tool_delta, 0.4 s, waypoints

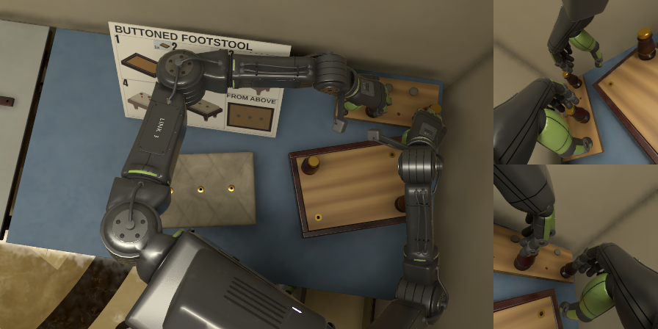R 394 1071 273, 8 99 9, 51 -12 85, 59, tips 15 10 124, 21 83 125, 5 83 125, -12 84 122, -28 86 110. L 275 1060 322, 2 100 -3, -100 2 -2, 59, tips 15 -10 124, 21 -84 126, 4 -83 126, -12 -84 122, -28 -85 109. Base. Camera 1236, 0 98 18, 100 0 0

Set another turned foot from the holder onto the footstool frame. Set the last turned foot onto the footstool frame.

R462607553514504459499t500499500i500500500m500501500r500500500l500500500 L451429551497496455499t500500500i500500500m500499500r500500500l500500500 B500500500
